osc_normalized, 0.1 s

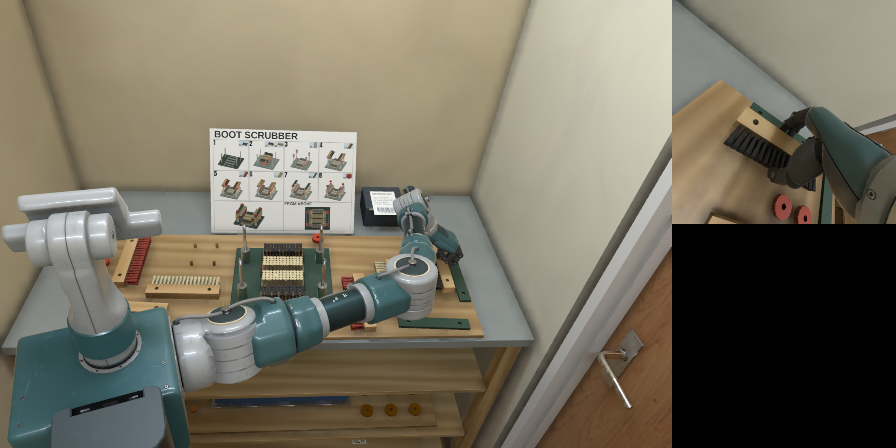R 353 -772 68, 0 0 -100, -29 -96 0, 55, tips 15 11 124, 24 81 125, 6 81 125, -10 40 58, -21 41 53. Base. Camera -437 -106 996, 70 -32 -64, -36 -93 7

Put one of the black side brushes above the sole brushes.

[0.000, 0.000, 0.000, 0.000, 0.000, 0.000, 0.15, 0.006, 0.016, -0.007, 0.001, -0.006, 0.000, 0.001, -0.006, -0.006, 0.000, 0.007, -0.006, 0.000, 0.000, 0.000, 0.000, 0.000, 0.000]
